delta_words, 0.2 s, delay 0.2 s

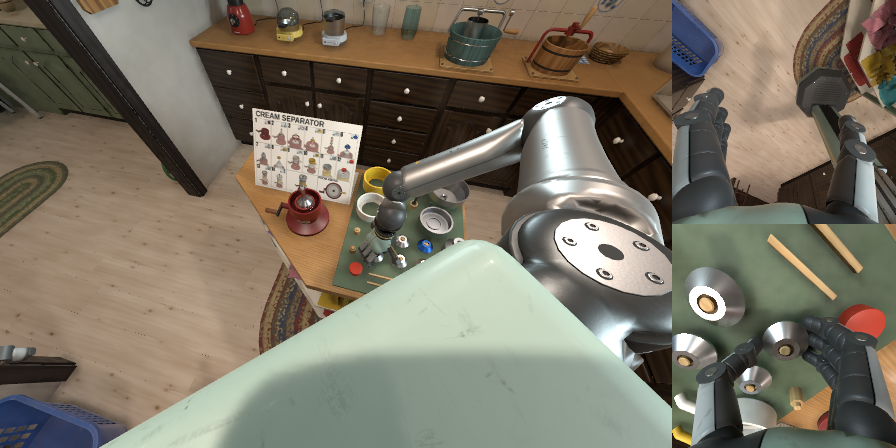R 140 708 329, -1 100 -1, -90 -1 -44, 49, tips 0 -32 145, 23 29 146, 0 35 147, -23 29 146. L -526 374 -21, 0 100 0, 88 0 48, 126, tips 0 76 145, 23 -74 147, 0 -74 147, -23 -74 147. Base. Head -29 57. Camera 739, 0 84 54, 100 0 0

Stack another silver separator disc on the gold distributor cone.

R right 1 up 14 away 1 close 15t500507499i500499500m500491499r500497500 L right 0 tipaway 0 B500500500
